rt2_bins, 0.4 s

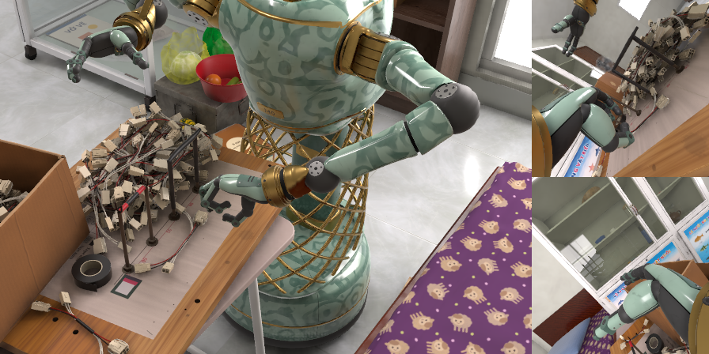R 433 -91 322, 61 79 -4, 79 -61 4, 81, tips 13 -10 103, 18 89 104, 3 90 105. L 407 79 90, 32 -35 -88, -26 86 -44, 8, tips 14 -24 90, 15 -54 91, 5 -36 62. Camera 1045 581 855, -65 -41 -64, -55 83 2

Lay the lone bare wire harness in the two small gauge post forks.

0 128 127 128 128 128 128 0 128 128 128 128 128 128 128 128 128 131 116 125 151 117 116 228 128 128 128 128 128 128 128 128 128
